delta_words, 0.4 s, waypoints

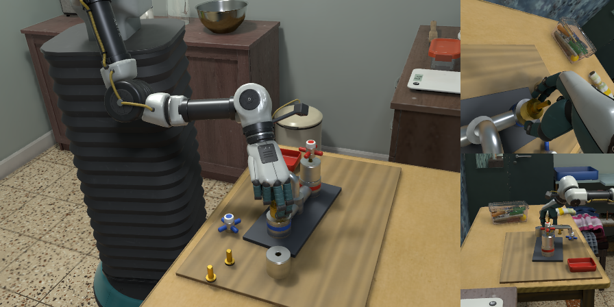R 61 591 797, 1 100 0, 22 0 -97, 42, tips 15 18 124, 24 75 126, 6 75 126, -10 40 66, -22 39 59. Base. Camera 682, -3 50 87, 100 7 0

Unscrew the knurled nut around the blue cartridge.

R right 1 down 2 cw 47 tipleft 1 open 1t500500500i500500500m500501500r500500500l500500500 B500500500
